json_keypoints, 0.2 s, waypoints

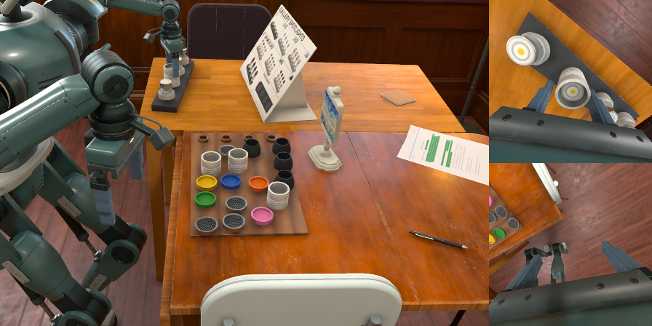R 400 -331 319, 1 0 -100, 0 -100 0, 110. L 165 613 88, 1 1 -100, -58 81 0, 62. Base. Camera 693 -911 838, -13 80 -58, 98 20 5
{"right": {"points": [398.3, -330.6, 439.1, 399.5, -265.6, 319.1, 399.5, -395.6, 319.1]}, "left": {"points": [164.6, 612.4, 207.7, 141.6, 646.2, 87.8, 188.9, 579.8, 87.7]}, "base": [0.0, 0.0, 0.000]}

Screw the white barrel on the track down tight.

{"right": {"points": [398.3, -330.5, 439.1, 399.5, -265.5, 319.1, 399.5, -395.5, 319.1]}, "left": {"points": [166.6, 615.2, 209.3, 135.9, 642.3, 89.4, 198.1, 589.6, 89.3]}, "base": [-0.1, 0.0, 0.000]}
